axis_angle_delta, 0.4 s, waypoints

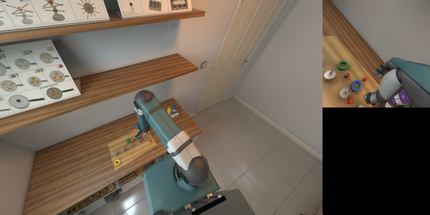R 540 179 146, 1 0 -100, 94 33 0, 55, tips 15 12 124, 21 82 126, 4 82 126. Base. Camera 13 148 1059, 61 -21 -76, -33 -94 0

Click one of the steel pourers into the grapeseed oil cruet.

position: -4.3 8.9 -3.0; rotation: 0.03 0.01 1.00 10.6; gripper: 5.6; thumb: 0.0 0.0 0.0; index: 0.0 0.0 0.0; middle: 0.0 0.0 0.0
base: 0.0 0.0 0.0
